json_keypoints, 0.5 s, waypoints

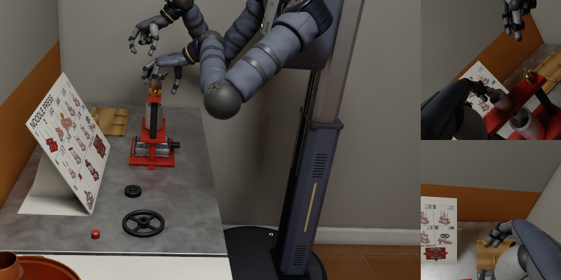R 510 -140 327, 16 41 -90, 91 -40 -3, 45, tips 15 16 125, 24 77 125, 6 77 125, -10 40 66, -22 39 59. L 443 19 262, 25 -7 -96, -93 25 -26, 76, tips 15 -2 125, 22 -95 125, 6 -92 125, -10 -40 66, -21 -39 59. Base. Camera 457 1420 738, -12 -90 -42, -99 9 9
{"right": {"points": [491.1, -189.9, 434.6, 479.9, -127.1, 327.9, 539.6, -153.4, 326.0], "thumb": [14.8, 16.4, 124.7], "index": [23.8, 76.7, 125.4], "middle": [6.3, 76.7, 125.2], "ring": [-9.8, 40.4, 66.0], "little": [-21.7, 39.2, 59.5]}, "left": {"points": [412.4, 27.5, 377.4, 398.0, 31.1, 249.0, 487.5, 7.6, 274.2], "thumb": [15.0, -2.2, 124.7], "index": [22.4, -94.7, 124.8], "middle": [6.0, -91.6, 124.9], "ring": [-9.8, -40.2, 66.1], "little": [-21.0, -39.4, 59.4]}, "base": [0.0, 0.0, 0.000]}

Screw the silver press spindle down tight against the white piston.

{"right": {"points": [490.7, -191.8, 434.5, 479.2, -128.6, 327.9, 539.5, -155.2, 326.0], "thumb": [14.3, 16.4, 123.9], "index": [23.8, 76.6, 125.4], "middle": [5.6, 76.9, 125.2], "ring": [-9.8, 40.1, 65.3], "little": [-21.5, 39.2, 59.6]}, "left": {"points": [414.0, 1.2, 378.0, 400.1, 5.0, 249.9, 488.5, -18.2, 274.5], "thumb": [15.0, -2.1, 124.7], "index": [23.7, -92.6, 125.3], "middle": [6.0, -91.7, 124.8], "ring": [-10.6, -40.3, 66.1], "little": [-21.4, -39.3, 58.7]}, "base": [0.1, 0.0, -0.001]}
